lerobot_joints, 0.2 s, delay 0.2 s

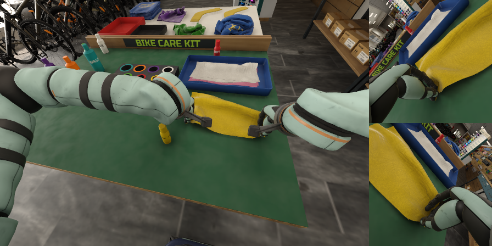R joints 120 66 -93 129 -147 88 -109, 532 -115 13, 0 0 -100, 100 0 0, 7, tips 13 30 105, 17 57 105, 3 42 105. L joints 105 61 -76 126 88 -102 123, 540 97 12, 0 0 -100, -100 0 0, 0, tips 14 -40 104, 18 -51 104, 4 -37 105. Torso joints 81. Base. Camera 270 21 359, 58 20 -79, 21 -97 -8
{"right_j1.pos": 119.7, "right_j2.pos": 66.3, "right_j3.pos": -93.2, "right_j4.pos": 128.9, "right_j5.pos": -146.7, "right_j6.pos": 88.2, "right_j7.pos": -108.7, "right_grip.pos": 9, "right_thumb_x.pos": 12.8, "right_thumb_y.pos": 29.6, "right_thumb_z.pos": 105.0, "right_index_x.pos": 17.4, "right_index_y.pos": 57.0, "right_index_z.pos": 105.1, "right_middle_x.pos": 3.2, "right_middle_y.pos": 42.2, "right_middle_z.pos": 105.3, "left_j1.pos": 105.5, "left_j2.pos": 61.3, "left_j3.pos": -75.7, "left_j4.pos": 125.6, "left_j5.pos": 88.3, "left_j6.pos": -101.8, "left_j7.pos": 122.9, "left_grip.pos": 0, "left_thumb_x.pos": 13.8, "left_thumb_y.pos": -40.2, "left_thumb_z.pos": 104.5, "left_index_x.pos": 17.6, "left_index_y.pos": -51.0, "left_index_z.pos": 104.4, "left_middle_x.pos": 4.2, "left_middle_y.pos": -37.3, "left_middle_z.pos": 105.1, "t1.pos": 81.3, "forward.pos": 0.0, "left.pos": 0.0, "turn_left.pos": 0.0}

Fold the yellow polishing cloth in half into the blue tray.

{"right_j1.pos": 119.5, "right_j2.pos": 66.3, "right_j3.pos": -93.4, "right_j4.pos": 129.0, "right_j5.pos": -147.0, "right_j6.pos": 88.2, "right_j7.pos": -108.4, "right_grip.pos": 0, "right_thumb_x.pos": 13.8, "right_thumb_y.pos": 42.3, "right_thumb_z.pos": 100.9, "right_index_x.pos": 17.4, "right_index_y.pos": 52.3, "right_index_z.pos": 104.2, "right_middle_x.pos": 3.3, "right_middle_y.pos": 40.5, "right_middle_z.pos": 103.8, "left_j1.pos": 105.4, "left_j2.pos": 61.2, "left_j3.pos": -75.8, "left_j4.pos": 125.7, "left_j5.pos": 88.0, "left_j6.pos": -101.9, "left_j7.pos": 123.1, "left_grip.pos": 0, "left_thumb_x.pos": 14.1, "left_thumb_y.pos": -50.1, "left_thumb_z.pos": 101.0, "left_index_x.pos": 17.6, "left_index_y.pos": -49.0, "left_index_z.pos": 103.4, "left_middle_x.pos": 4.2, "left_middle_y.pos": -34.0, "left_middle_z.pos": 103.6, "t1.pos": 81.0, "forward.pos": -0.2, "left.pos": 0.0, "turn_left.pos": 0.0}
